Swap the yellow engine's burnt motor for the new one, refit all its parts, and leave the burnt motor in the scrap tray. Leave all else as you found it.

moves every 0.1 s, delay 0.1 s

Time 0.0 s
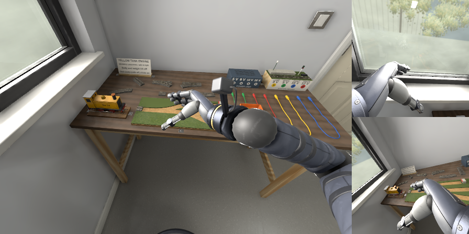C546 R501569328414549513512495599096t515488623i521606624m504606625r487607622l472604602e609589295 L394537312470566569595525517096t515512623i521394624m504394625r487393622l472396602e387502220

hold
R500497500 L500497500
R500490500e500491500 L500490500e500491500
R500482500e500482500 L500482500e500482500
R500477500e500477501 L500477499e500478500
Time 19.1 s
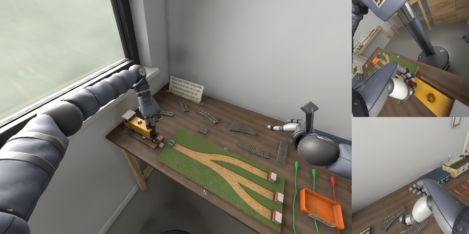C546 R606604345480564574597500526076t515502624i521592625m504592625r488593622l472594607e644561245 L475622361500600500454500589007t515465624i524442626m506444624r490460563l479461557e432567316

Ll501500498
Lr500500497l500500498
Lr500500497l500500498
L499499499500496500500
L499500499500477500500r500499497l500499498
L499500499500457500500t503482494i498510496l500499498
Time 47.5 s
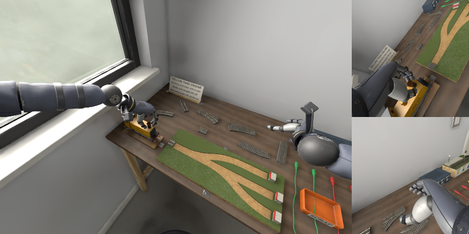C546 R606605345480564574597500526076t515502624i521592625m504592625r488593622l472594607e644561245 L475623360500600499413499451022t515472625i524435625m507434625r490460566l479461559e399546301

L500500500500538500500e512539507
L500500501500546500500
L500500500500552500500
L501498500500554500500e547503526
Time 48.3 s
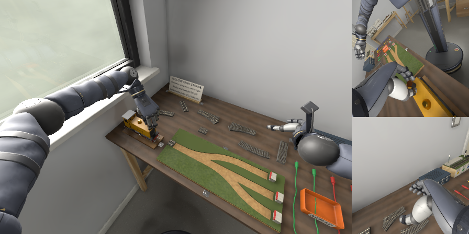C546 R606604345480564574597500526076t515502624i521592625m504592625r488593622l472594607e644561245 L475622360502600500439501579016t515469625i524438625m507438625r490460566l479461559e425563315

L499499500i500505500m500505500
Lt499499499i500505500m500505500
L499499500501488501500i500505500m500501500
L500500501501466501500i500505500
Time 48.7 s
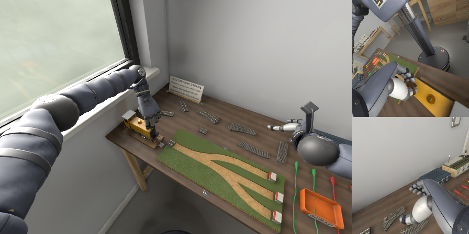C546 R606604345480564574597500526076t515502624i521592625m504592625r488593622l472594607e644561245 L475622360500600499454501589011t515469625i524443625m507442626r490460566l479461559e431562317

L499500501500451500500t500496499i499501499m499503499e450501483
L498500501500446499500t501489497i498504498m499506497r500499498l500500499
L498500500501446500500t502484495i498507497m499509496r500500497l500500497
L499499500501447500500t502483495i498509496m499511495e455490474
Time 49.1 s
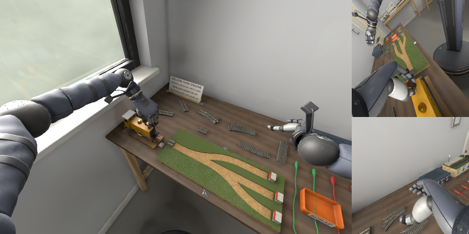C546 R606604345480564574597500526076t515502624i521592625m504592625r488593622l472594607e644561245 L475622360500600500409500542009t515467624i524444626m506442626r490460566l479461559e413563310

L500499500500451499500t502485495r500500497e466481479
L499499500501459499500r500500497l501499498
L499499501501465500500l501499498e487478491
L499499501500468500500r500500497l500499498
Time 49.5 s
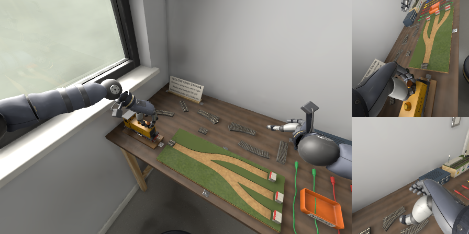C546 R606604345480564574597500526076t515502624i521592625m504592625r488593622l472594607e644561245 L475622360500600500404500471006t515466624i524445625m505444625r491460562l479460556e398557301

L499499500500470500500
L499499500500472500500i497509497r500500497l500500498e501479500
L500500500500472500500
L500500499500471500500r499499498l500499498
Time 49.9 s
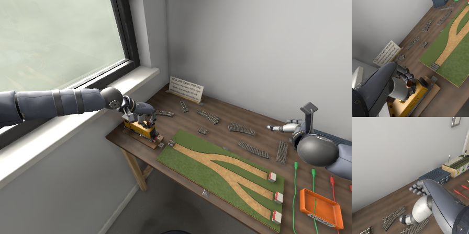C546 R606605345480564574597500526076t515502624i521592625m504592625r488593622l472594607e644561245 L475623360500600500427500432006t516465624i524445625m505444625r491460559l479459554e396548300

L499500499500467500500
L499500500500463500500e511506509
L500500500500458500500t499486496i498511496r500499499l500499499
L500500500500451501500e528507520
